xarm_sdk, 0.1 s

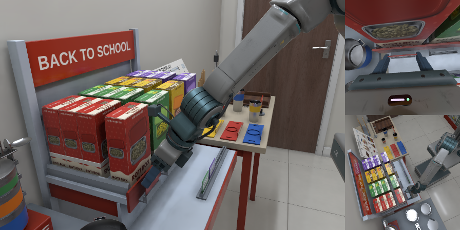R 661 254 107, 53 -6 -85, -11 -99 0, 69. Base. Camera 451 785 478, 27 -90 -35, -96 -28 -2
arm.set_servo_cartesian([660.8, 254.1, 107.0, 179.9, -32.0, -6.4])
arm.set_gripper_position(533)
base.move(0.0, 0.0, 0.0)

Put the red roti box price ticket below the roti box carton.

arm.set_servo_cartesian([662.1, 253.7, 100.8, 179.9, -32.0, -6.4])
arm.set_gripper_position(496)
base.move(-0.2, 0.0, 0.0)
